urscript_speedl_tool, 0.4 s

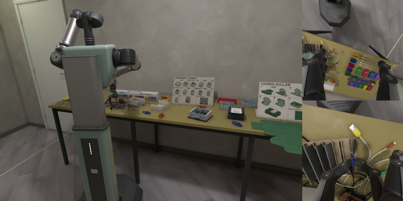R -402 621 1720, -7 100 2, -99 -7 15, 0, tips 0 -10 145, 23 97 134, 0 7 146, -23 100 131. L -692 323 1638, 0 100 0, -99 0 10, 126, tips 0 76 145, 23 -74 147, 0 -74 147, -23 -74 147. Base. Camera 659, -1 32 95, 100 4 0

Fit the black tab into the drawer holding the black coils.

speedl(in_tool([-0.001, 0.001, -0.014, 0.00, 0.00, 0.00]), a=5) # right
rq_move(255) # right
set_thumb([0.000, 0.005, -0.001]) # right
set_index([0.000, -0.019, 0.010]) # right
set_middle([0.000, -0.006, -0.001]) # right
set_ring([0.000, -0.017, 0.012]) # right
speedl(in_tool([0.000, 0.000, 0.000, 0.00, 0.00, 0.00]), a=5) # left
rq_move(0) # left
set_thumb([0.000, 0.000, 0.000]) # left
set_index([0.000, 0.000, 0.000]) # left
set_middle([0.000, 0.000, 0.000]) # left
set_ring([0.000, 0.000, 0.000]) # left
set_base([0.000, 0.000, 0.000])
